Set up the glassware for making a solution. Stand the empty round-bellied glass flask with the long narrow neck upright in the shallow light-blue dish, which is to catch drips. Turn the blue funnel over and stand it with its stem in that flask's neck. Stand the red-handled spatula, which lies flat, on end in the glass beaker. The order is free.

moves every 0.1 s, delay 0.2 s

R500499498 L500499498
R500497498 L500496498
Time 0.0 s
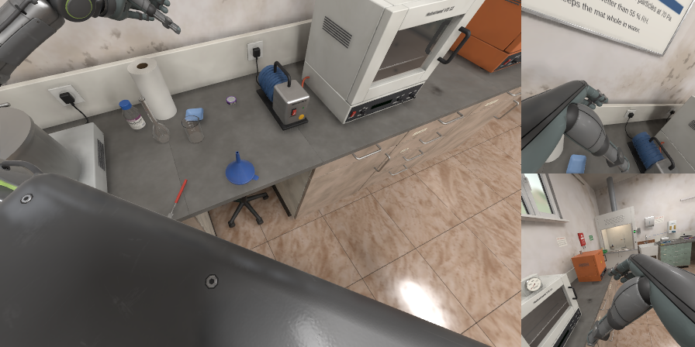C558 R651540324496561579592471527114t518487647i525624648m505625649r485625645l467623622e670559213 L437569424570562536540508409114t518513647i525376648m505376649r485375645l467377622e352568323

R500490498e500495504 L500490498e502495502
R500480498e500486504 L499480499e502485502
R500470498e500476504 L499470499e502476503
R500464498e500471505 L499464498e502471503
R500464498e500471505 L499463498e502470503
R500466498e500472505 L500466498e503472503
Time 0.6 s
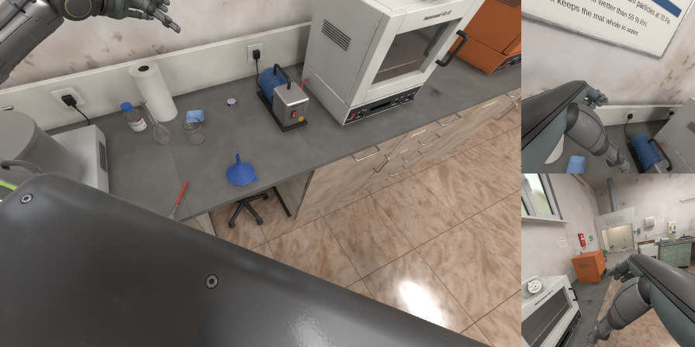C558 R647539326495561579591471528114t518487647i525624648m505625649r485625645l467623622e669558215 L432567423569562537541508409114t518513647i525376648m505376649r485375645l467377622e349567320

R500470498e500474503 L500469499e503475503
R500476498e499479502 L500476499e503479502
R500485498 L500484498
hold
hold
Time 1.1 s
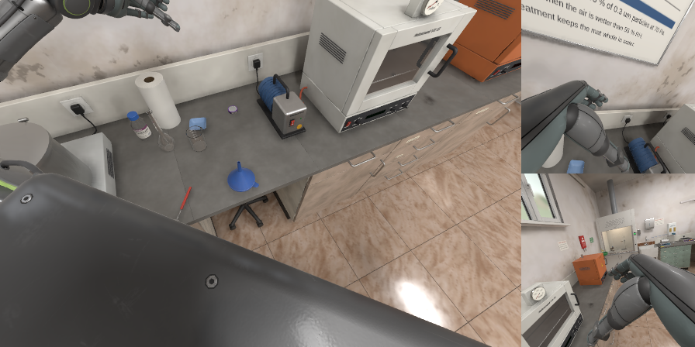C558 R650536325495561579592471528114t518487647i525624648m505625649r485625645l467623622e671555214 L436564422569562537541508409114t518513647i525376648m505376649r485375645l467377622e352564321

hold
hold
Lm500501500
Li498500500m500518499r500510501l500502501
Li495500500m500548485r500544495l502524508
Li494500499m502563458r502573464l506560497
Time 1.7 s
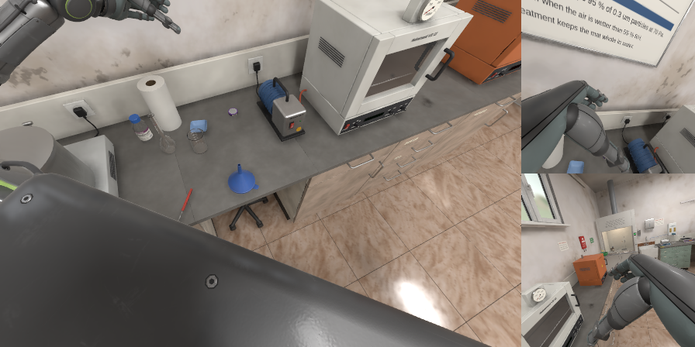C558 R650536325495561579591471528114t518487647i525624648m505625649r485625645l467623622e671555213 L436564422569562537541508409114t518513647i525376648m505377649r485375645l467377622e352564320

Lm503548445r503560441l509572465
Lm503521459r502527448l506545443
Lr501504474l502514458
Li499500500m500501494r501500494l500499481
Lr500500497l500499495
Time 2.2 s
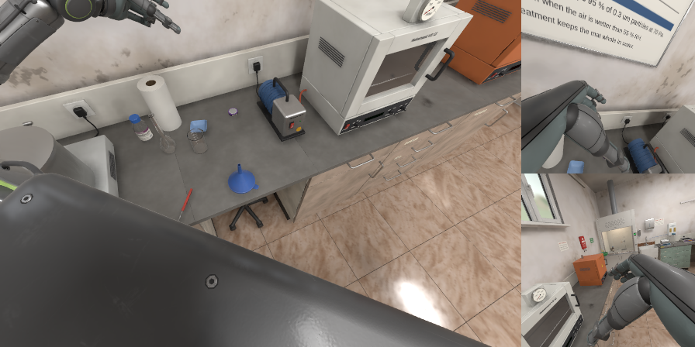C558 R650536325495561579591471528114t518487647i525624648m505625649r485625645l467623622e671555213 L435564422569562537541508409083t518513647i519376647m508447592r488452586l475455582e352564320

Lr500500497l500499497
L497503497500499500500t500497501i500510502r500500496
L494511495499496500500t500493501i500513502
L488522491499493501500t500491501i500514501
L483532487498490501500t500490500i500511500
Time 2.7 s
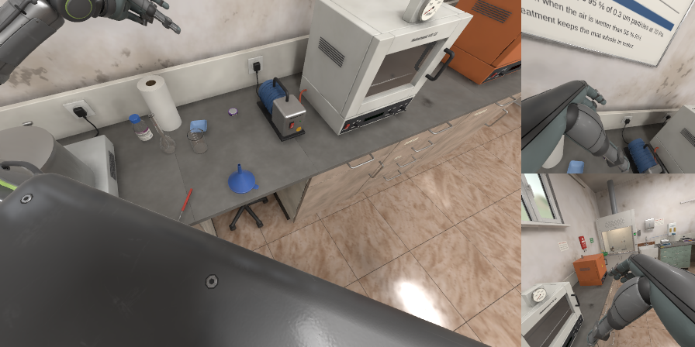C558 R650536325495561579591471528114t518487647i525624648m505625649r485625645l467623622e671555213 L435565422569562537541508409078t518511647i518382649m507448588r488452580l474454572e352564320

L477543483498487502500t500490500i500510500
L472551478497485501500t500490500i500510500
L467558474497483501500t500489500i500511500
L464562471497481500500t500489500i500511500
L462563468497481500500t500490500i500510500
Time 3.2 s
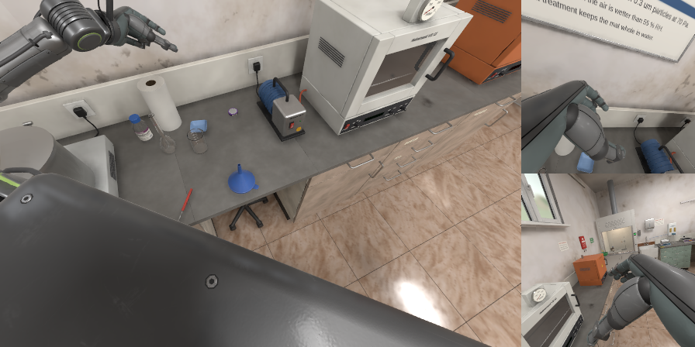C558 R650536325495561579591471528114t518487647i525624648m505625649r485625645l467623622e671554213 L428579417562564545554506416052t518495648i518401649m507448588r488453579l474454571e348566313

L460563466498481500500t500490500i500505500
L459561463498481500500t500490500i500503500
L457560461499480499500t500495499i501508499r500500499l501500499
L457558460499481498500t500501500i500501500
L456557459500481498500t499500500
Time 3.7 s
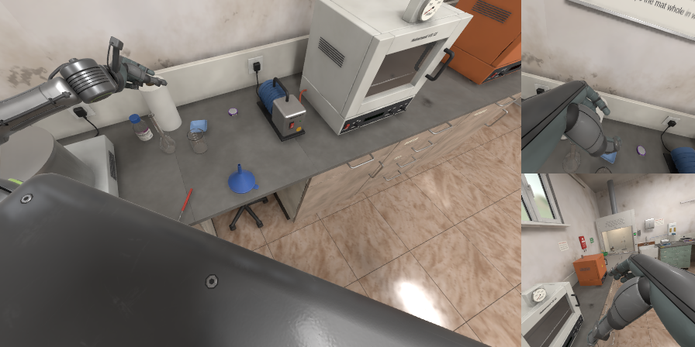C558 R650536325495561579591471528114t518487647i525624648m505625649r485625645l467623622e671555213 L412604406549566557573504432030t518478648i518412649m507448588r488453579l474454571e344575299

L458554459500481498500t499497500
L460550460500482498500t500497500
L464543463500484499500
L469536468500487499500
L475529474500489499500
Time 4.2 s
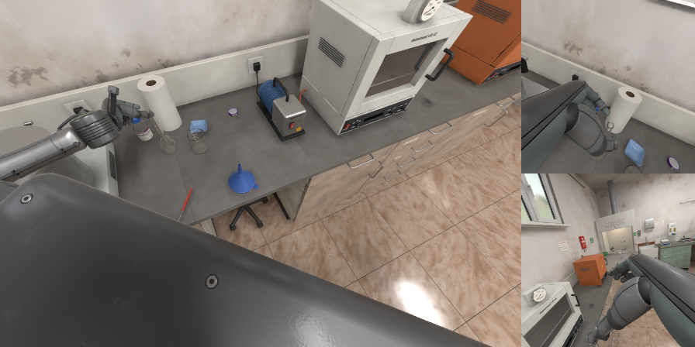C558 R650536325495561579591471528114t518487647i525624648m505625649r485625645l467623622e672555214 L396625391536564568588501452028t518476648i518413649m507448588r488453578l475454571e342587282

L481522479500492499500
L487514485500494499500
R500499499
hold
hold
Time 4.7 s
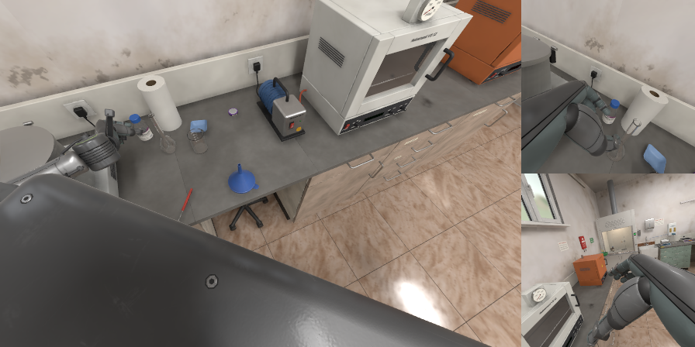C558 R650536325495561579591471528114t518487647i525624648m505625649r485625645l467623622e672555214 L387635383528564572593500464028t518476648i518413649m507448588r488453578l475454571e343594270

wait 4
L499499498
hold
hold
hold
L502504506t500498500i500502500
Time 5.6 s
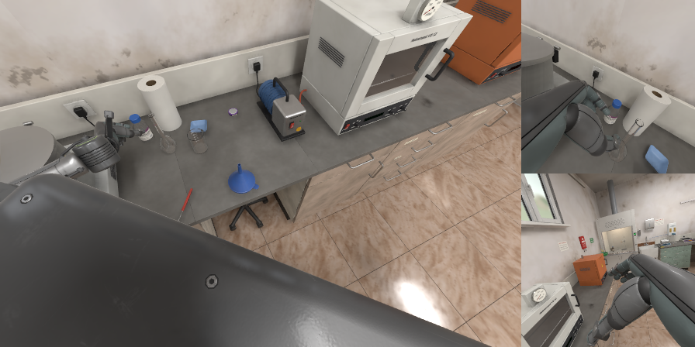C558 R650536325495561579591471528114t518487647i525624648m505625649r485625645l467623622e672555214 L386635382527564572594500465028t518476648i518413649m507448588r488453578l475454571e343594269

L505511513t500499500i500501500
L508519523t500493499i500508499m500500499r500499499
L511526530499500501500t500499500i500502500m500500501r500499500
L513530535t500499500i500502500m500500501
L514532536t501490498i501510498m500500498r500500499l500500499
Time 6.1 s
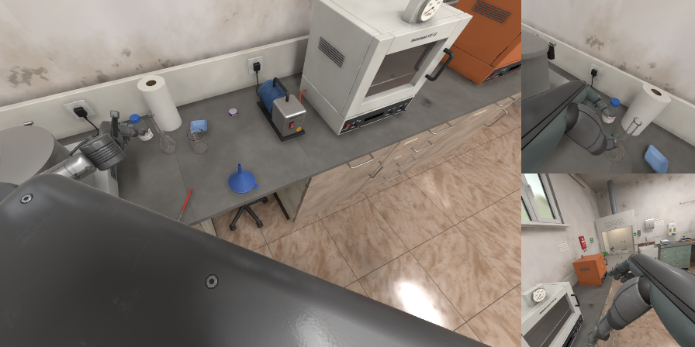C558 R650536325495561579591471528114t518487647i525624648m505625649r485625645l467623622e672555215 L388639387527564572593500464022t518472648i518417649m508448588r488452578l475454571e346600270

L513529533t500500501i499500500m499500500r500500501l500500501
L512525528t500501501m500500501r500500501l500500501
L509520521
L506514515t500501500i500498500
L503508508
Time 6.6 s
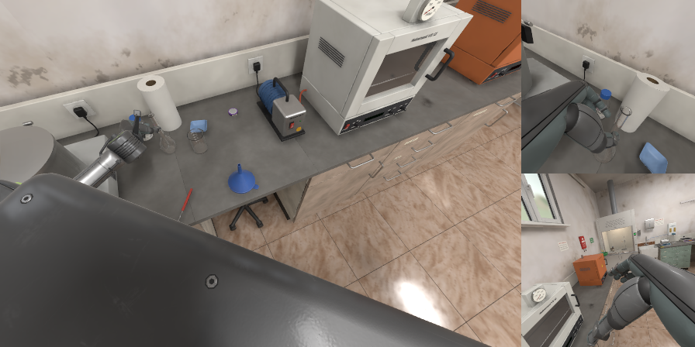C558 R650536325495561579591471528114t518487647i525624648m505625649r485625645l467623622e671555214 L392650400527565571593500464020t518471648i518418649m507448588r488452579l475454571e361619276

hold
hold
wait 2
Lt500496500i500503500
Lt500494500i500504500
L500499499t500494500i500504500
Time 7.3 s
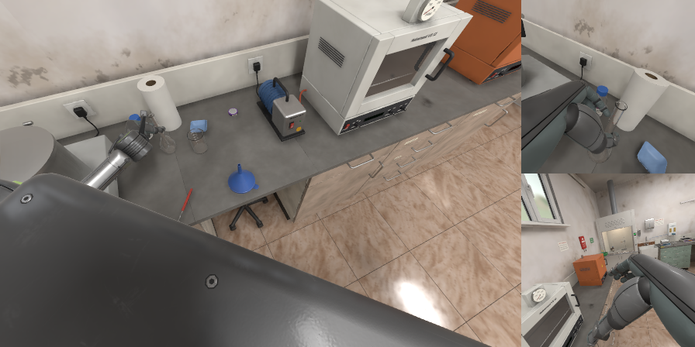C558 R650536325495561579591471528114t518487647i525624648m505625649r485625645l467623622e671555214 L394653403527565571593500465021t518472648i518417649m508448589r488452579l475454571e366623278

Lt500495500i500504500
Lt500496500i500504500
Lt500496500i500504500
Lt500495500i500504500
Lt500495500i500505500
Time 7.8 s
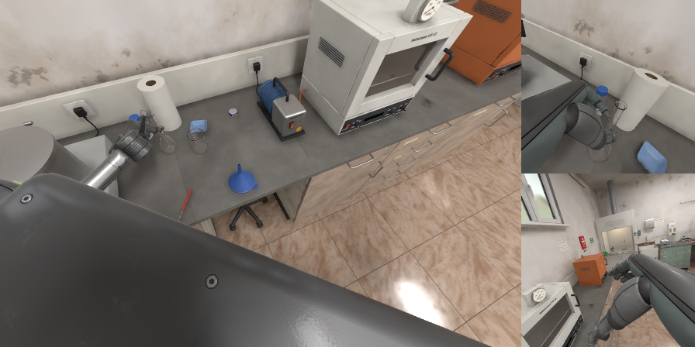C558 R650536325495561579591471528114t518487647i525624648m505625649r485625645l467623622e671555214 L394653403527565571594500465011t518464648i519423649m508448589r488452579l475454571e366623278

Lt500499500i500501500
Lt500496498i500505498m500500499r500500499l500500499
Lt500491497i501508497m500500496r500500496l500500497
Lt501489496i502510497l501500497
Lm500500496r500500496l501499497
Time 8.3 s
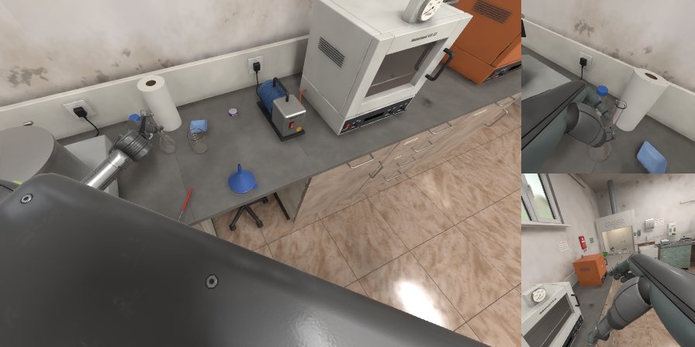C558 R650536325495561579591471528114t518487647i525624648m505625649r485625645l467623622e671555214 L394653403527565571594500465007t518461648i518426649m508448589r488452579l475454571e366623279

Lm500500496r500500497l501499497
Li501510497m500500496r500500497l501499497
Lm500500496r500500497l500499497
Lm500500496r500499497l500500497
Lm500500496r499499497l500500497
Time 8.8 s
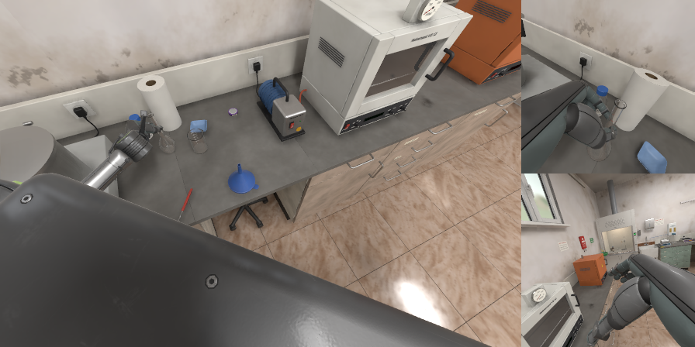C558 R650536325495561579591471528114t518487647i525624648m505625649r485625645l467623622e671555214 L394653403527565571594500465005t518460647i519426649m508448582r489452573l475452566e366623278

Lm500500497r499499497l500499497
L499496499m500499497
L499490498r500499498
L500483501
L504476505
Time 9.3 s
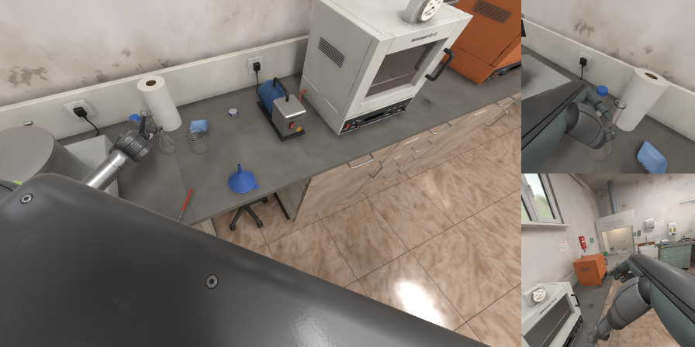C558 R650536325495561579591471528114t518487647i525624648m505625649r485625645l467623622e671555214 L394653403527565571594500465005t518460647i519426649m508447576r488451568l474451561e366623278

L511473514r500498499l500499499
L519472524
L527475534
L535477543
L540480547
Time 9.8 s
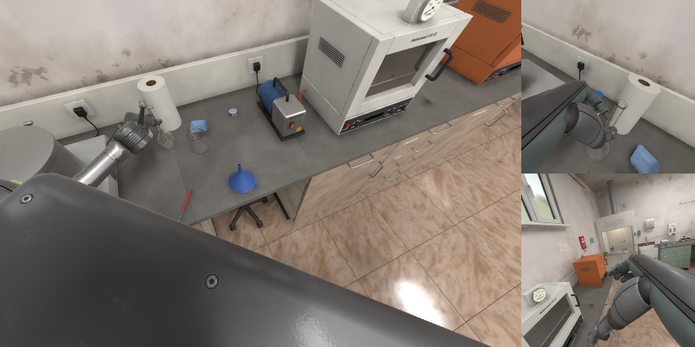C558 R650536325495561579591471528114t518487647i525624648m505625649r485625645l467623622e672555214 L396645406527565571594500465005t518460647i519426649m508447575r488449567l474450560e365621284

L543483549
L543488546
L542493541
L537500534
L531507527501500499500
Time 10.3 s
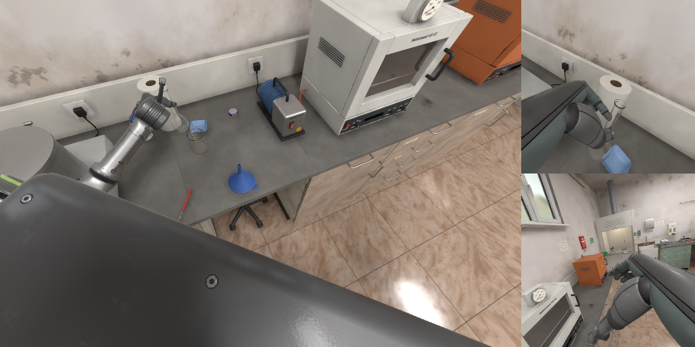C558 R650536325495561579591471528114t518487647i525624648m505625649r485625645l467623622e671555214 L410638424527565571593500465005t518460647i519426649m508447575r488449566l474450560e381627303

L522512519t503491498
L513515511
L505513504
hold
hold
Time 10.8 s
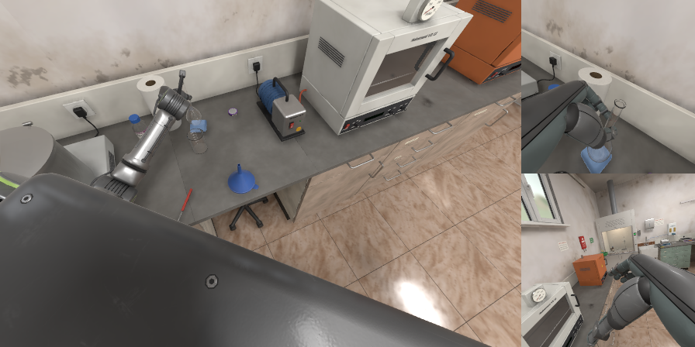C558 R650536325495561579591471528114t518487647i525624648m505625649r485625645l467623622e671554213 L422641435527564572593500464006t519460648i519426649m508447575r488449566l474450560e396631311

hold
L500499499
hold
hold
L500505499502500501500
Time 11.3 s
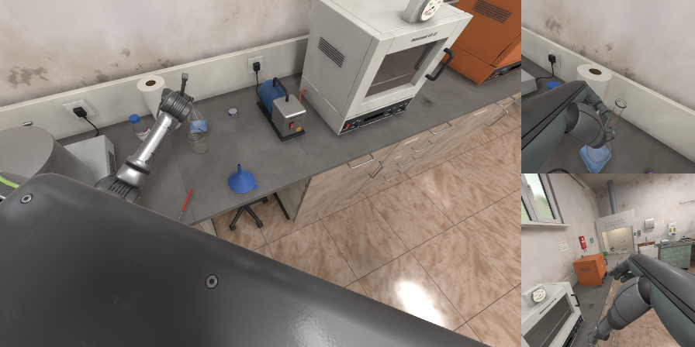C558 R650536325495561579591471528114t518487647i525624648m505625649r485625645l467623622e671555213 L422643435527564572593500464006t519460648i519426649m508447575r488449566l474450560e398632311

L500511498503500502500
L500517498503500503500
L500519498503500503500
L500517499
L500515499
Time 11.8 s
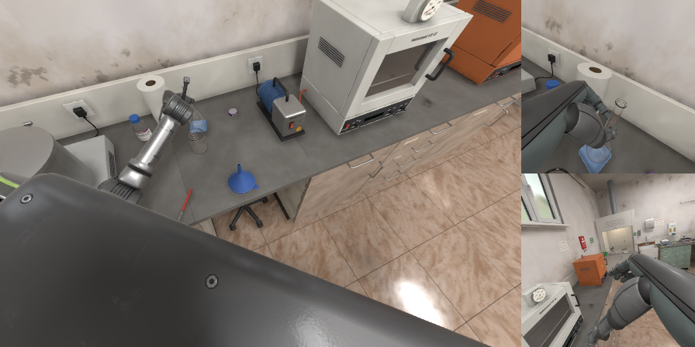C558 R650536325495561579591471528114t518487647i525624648m505625649r485625645l467623622e671555213 L422646435526563573593502464006t519460648i519426649m508447575r488449566l474450560e399634309

L500511499
L499507499
L499504499
hold
hold
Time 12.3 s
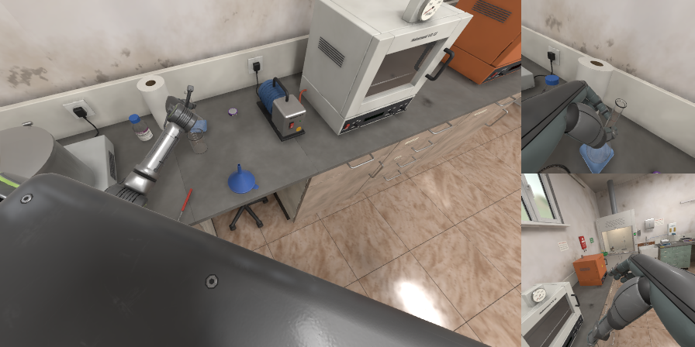C558 R650536325495561579591471528114t518487647i525624648m505625649r485625645l467623622e671555213 L423652435525562574593504465006t519460648i519426649m508447575r488449566l474450560e402636307

hold
hold
Lt500490497
L499500499
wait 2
Lt500495499i500505499
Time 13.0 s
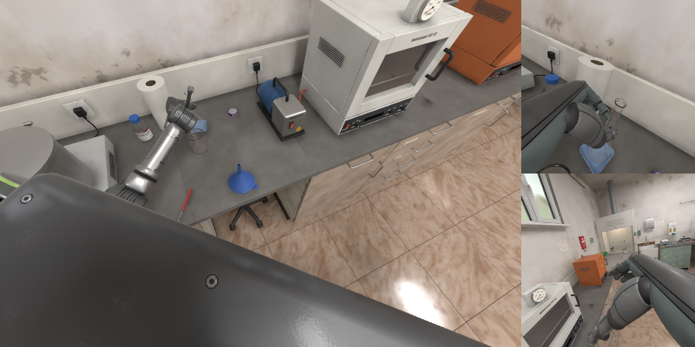C558 R650536325495561579591471528114t518487647i525624648m505625649r485625645l467623622e671555214 L423652435525562574593504465006t519460648i519426649m508447575r488449566l474450560e402636307

Lt500501500i500501500
Li500499500
Lt500501500
Li500499500
Lt500501500i500499500
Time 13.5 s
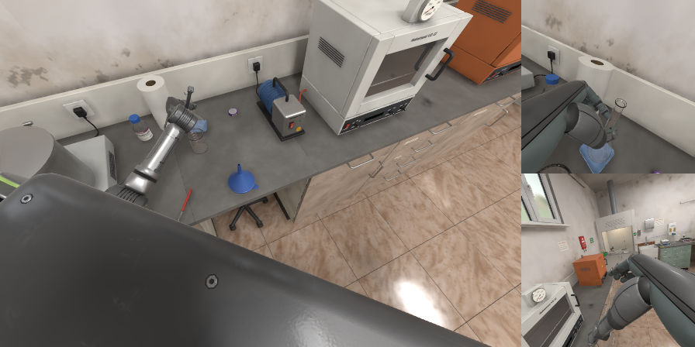C558 R650536325495561579591471528114t518487647i525624648m505625649r485625645l467623622e671555214 L422652435525562574593504465007t519461648i518426649m508447575r488449566l474450560e402636307

L499499499t500506500i500495500m500500501r500500501l500500501
Lt500508500i500493500m500501506r500501502l500501502
Lt499507500i499495500m500501507r500503507l501503506
Li499499500m500500507r500502504l501503507
Lm500500503r500502507l500500504
Lm499500503r500501506l500500503
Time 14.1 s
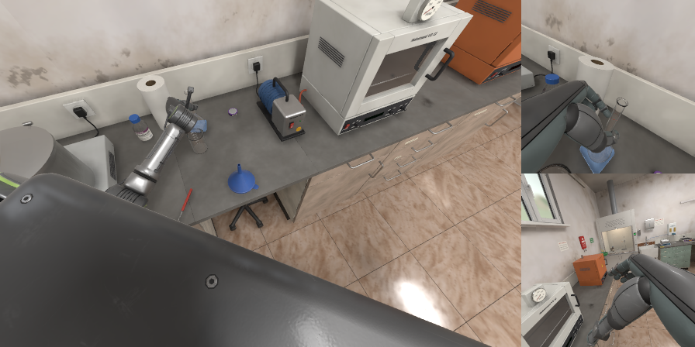C558 R650536325495561579591471528114t518487647i525624648m505625649r485625645l467623622e671555214 L422653435525562574593504465018t518469648i518418649m508448580r488450570l474452563e402636307

Lm499500503
Ll500500502
Lm500500503l501500502
Lr500500501
Lm500500502
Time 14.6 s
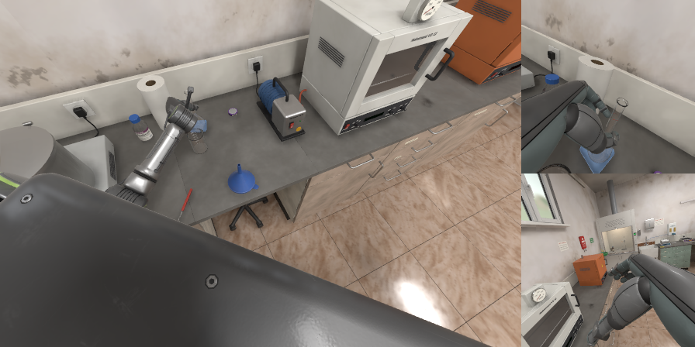C558 R650536325495561579591471528114t518487647i525624648m505625649r485625645l467623622e671555214 L422653435525562574593504465019t518470648i518418649m507448586r488452578l474453570e402636307

Ll500501501
hold
L498496495t500504500i500496500
L495490488t500506500i500495500
L492482478t500505500
L489474469i500498500
L490475456500504499500
L495482444500512498500
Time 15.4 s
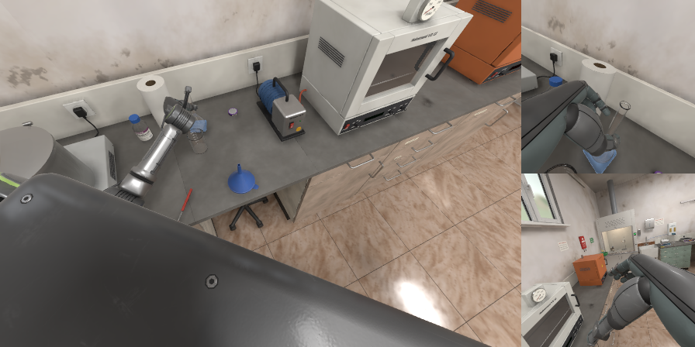C558 R650536325495561579591471528114t518487647i525624648m505625649r485625645l467623622e671555213 L421649431525562574593505465027t518476648i518414649m507448588r489452579l474454571e400636305

L504495435499521497500
L516505433499530496500
L526512435499534495500
L533516439499537493500
L536519442499538492500
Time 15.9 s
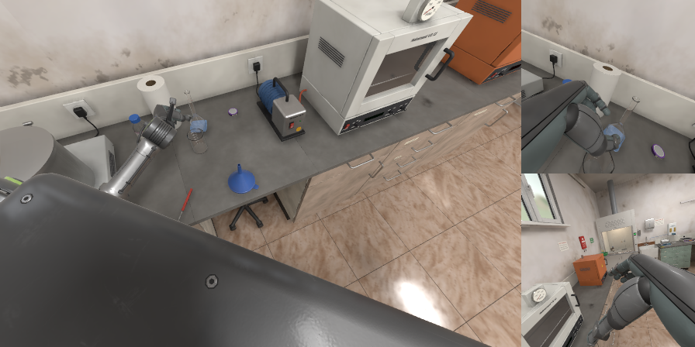C558 R650536325495561579591471528114t518487647i525624648m505625649r485625645l467623622e671555214 L423646410541562567584502446027t518476648i518413649m507448588r489452579l474454571e383634290

L536521444499538490500
L532521447500535489500
L526520451502531489500
L521517456503526489500
L517515460504521489500
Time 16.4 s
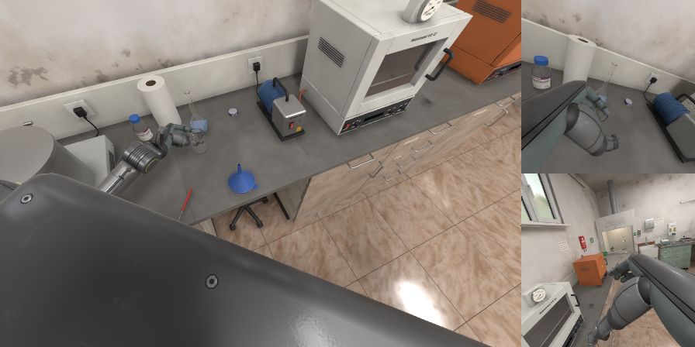C558 R650536325495561579591471528114t518487647i525624648m505625649r485625645l467623622e671555214 L438653388573557538550494414027t518476648i518413649m507448588r489452579l474454571e370629271

L514514464504516489500
L512513466504513490500
L510512467505510490500
L509511468505508490500
L509510470505507491500
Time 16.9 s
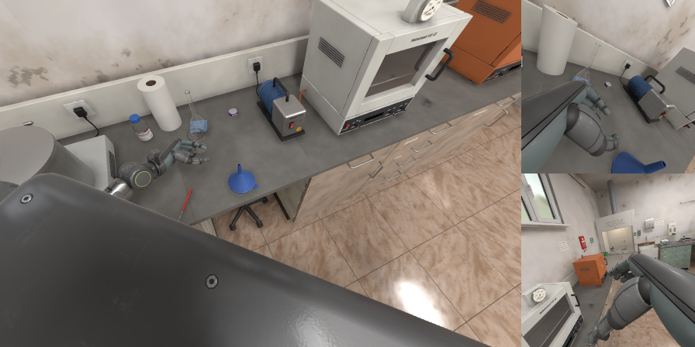C558 R650536325495561579591471528114t518487647i525624648m505625649r485625645l467623622e671555214 L446659372587545520526494404027t518476648i518413649m507448588r489452579l474454571e369629260

L508508472505505491500
L507507474505504492500
L505505477504503493500
L504504481504502494500
L502502486503501495500
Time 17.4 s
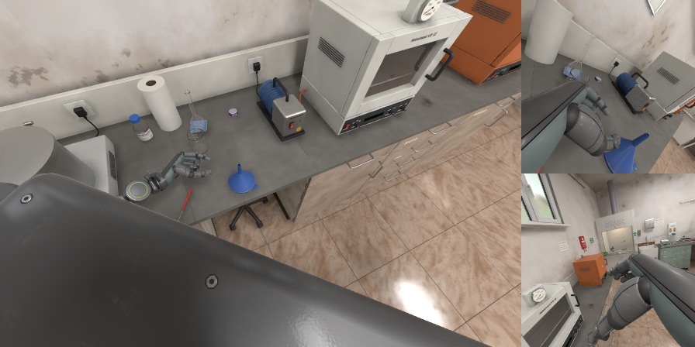C558 R650536325495561579591471528114t518487647i525624648m505625649r485625645l467623622e671555215 L449662361593533516518497402027t518476648i518413649m507448588r489452579l474454571e373632250

L501502490
hold
L500500496501500499500
hold
hold
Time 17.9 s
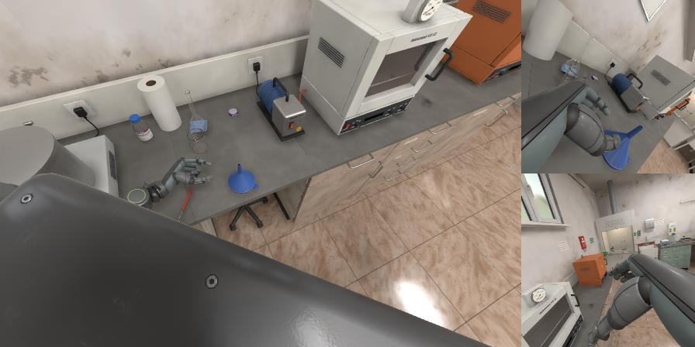C558 R650536325495561579591471528114t518487647i525624648m505625649r485625645l467623622e671555215 L450663357595528516517500401027t518476648i518413649m507448588r489452579l474454571e376633245

hold
hold
L508502501t500498500i500502500
L517505502t500499500i500501500
L530508505500501500500t500495499i500505499m500500499r500500499l501500499
L539511506t500499500i500502500m500500501r499500500l501500500
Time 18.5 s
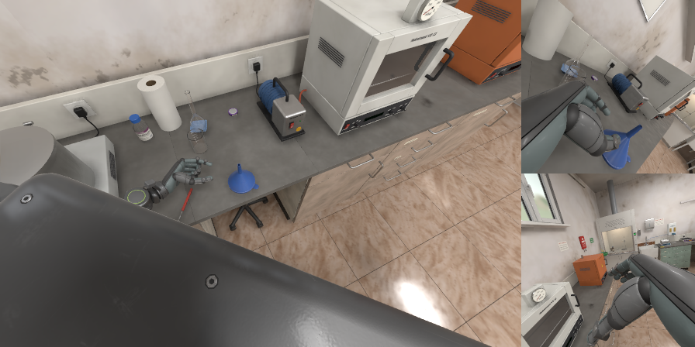C558 R650536325495561579591471528114t518487647i525624648m505625649r485625645l467623622e671555215 L451663357595528516517500401027t518476648i518414649m507448588r489452579l474454571e376633244

L546513507t500497500i500503500m500500501
L548514507i500502500m500499500r500500499
L545513506t500501500i500501500m500499500r500499500
L539510505t500501500
L529508504t500496499i500504499m500501500r500500499l500500499
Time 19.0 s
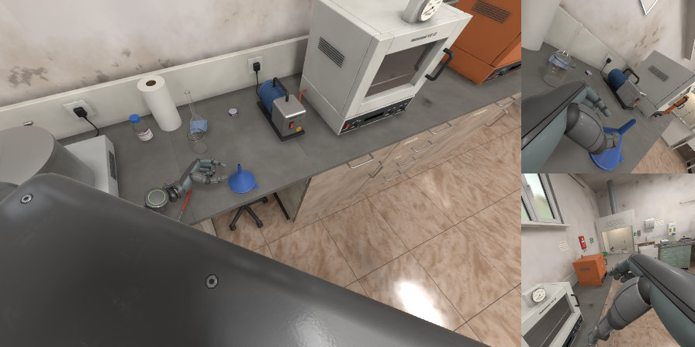C558 R650536325495561579591471528114t518487647i525624648m505625649r485625645l467623622e671555215 L465667359595527515516500401021t518472648i518417649m507448588r488452579l475454571e391642246

L521505502t500499500i499501500m500500501r500501500l500499500
L512504501i500501500r500501500l500499500
Lt500497500i500504500m500500499r500500499l500500499
Lt500501500i499500500m499500500r500499500l500501500
Lt500497500i500503500m500500499r500499499
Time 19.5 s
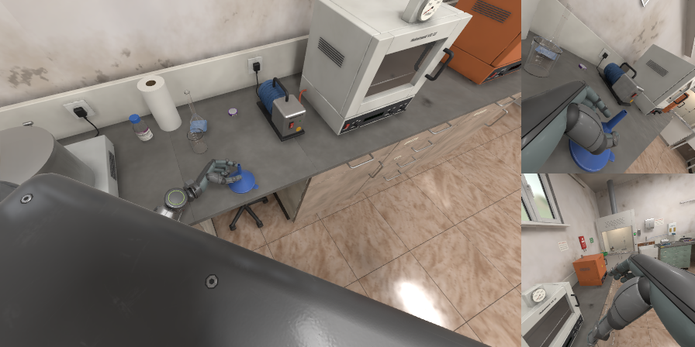C558 R650536325495561579592471528114t518487647i525624648m505625649r485625645l467623622e671555215 L477671361595527515516500401020t518471647i518418649m507448588r488453578l475453571e403648247

Lt500501500i500497500m500500501r500500501
Li500498500
hold
hold
L498499500
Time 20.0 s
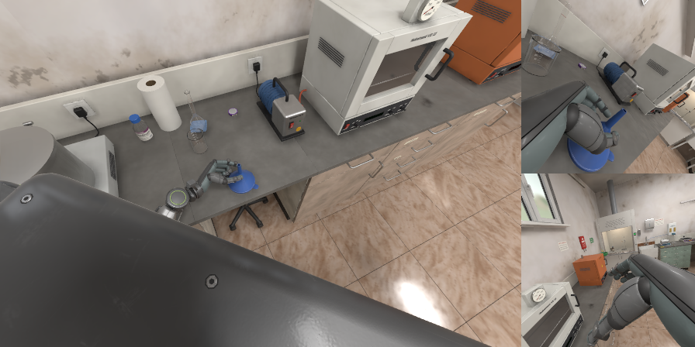C558 R650536325495561579591471528114t518487647i525624648m505625649r485625645l467623622e671555214 L478671361595528515516500401019t518471647i518418649m507448589r488452579l474454571e404648247

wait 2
Lt500498500i500502500
Lt500496500i500504500
hold
Li500504500
Lt500497500i500504500
Li500504500
Lt500497500i500504500
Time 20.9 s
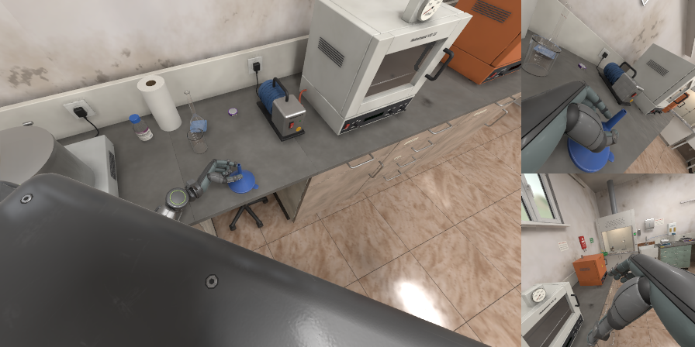C558 R650536325495561579591471528114t518487647i525624648m505625649r485625645l467623622e671555215 L478671361595528515516500401013t518467647i519423649m507448589r488452579l474454571e404648247

Lt500497500i500505500
Li500505500
Lt499497501i500505500
Lt500501500i500501499
Lt500496499i501505498m500500499r500500499l501499499
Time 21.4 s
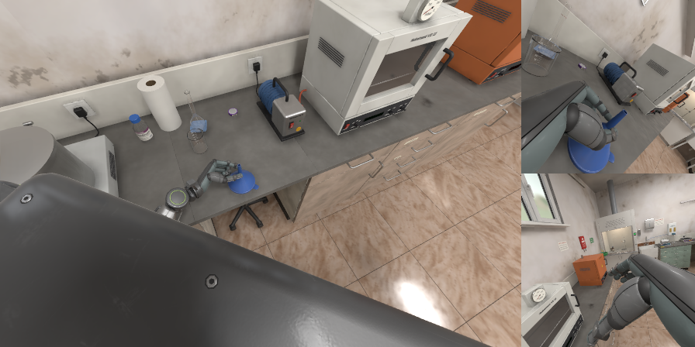C558 R650536325495561579591471528114t518487647i525624648m505625649r485625645l467623622e671555215 L478671361595528515516500401007t518463648i519429650m507448589r488452579l474454571e404648247

Lt501492497i502508497m500500496r500500496l501499497
Lt501489497i501509497
Lm500500496r500500496l501500497
Lm500500496r500500497l501499497
Lm500500496r500500497
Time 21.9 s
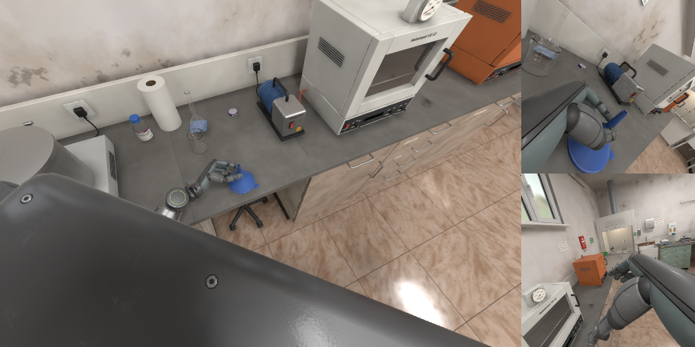C558 R650536325495561579591471528114t518487647i525624648m505625649r485625645l467623622e671555215 L478671361595528515516500401005t518462647i519431649m507448585r488452575l475453568e404648247

Lm500500496r500499497l500500497
hold
Lm500500496r500499497l500499497
hold
L498496499m500500497r500499497l500499498
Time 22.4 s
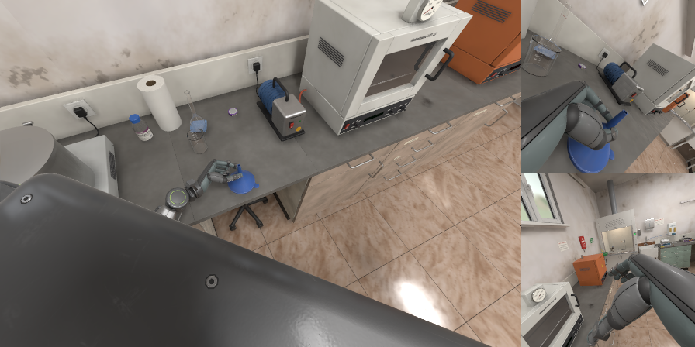C558 R650536325495561579591471528114t518487647i525624648m505625649r485625645l467623622e671555215 L478671361595528515516500401005t518462647i519431649m508448580r489452571l475453564e404648247

L498491498499500499500m500499497l500499498
L498482500500500500500
L499473504501501502500r499498499
L499465513505502506500
L499462525510503513500
